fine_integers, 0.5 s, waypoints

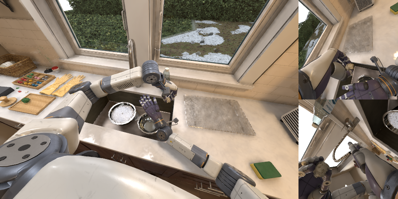R 500 168 1127, 30 36 88, 56 68 -47, 29, tips 56 104 74, 27 143 97, 4 153 102, -18 144 98, -40 121 88. L 516 73 1127, 0 0 -100, -73 68 0, 18, tips 15 -32 124, 21 -65 125, 4 -65 125, -12 -60 122, -27 -62 109. Base. Head 22 48. Camera 124 29 1548, 62 25 -74, 38 -93 0
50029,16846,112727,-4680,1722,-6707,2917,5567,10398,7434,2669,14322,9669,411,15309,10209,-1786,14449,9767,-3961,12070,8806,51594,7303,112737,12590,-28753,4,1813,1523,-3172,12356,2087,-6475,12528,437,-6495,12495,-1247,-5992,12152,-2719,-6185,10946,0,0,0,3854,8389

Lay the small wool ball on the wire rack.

49945,16880,112797,-4688,1702,-6707,2956,5563,10422,7447,2662,14325,9664,391,15360,10169,-1751,14476,9757,-4019,12299,8479,55873,-5404,109123,11537,-29225,39,455,1521,-3579,12300,2074,-6066,12429,444,-6223,12410,-1248,-5892,12152,-2718,-6084,10946,-3,21,0,3849,8389
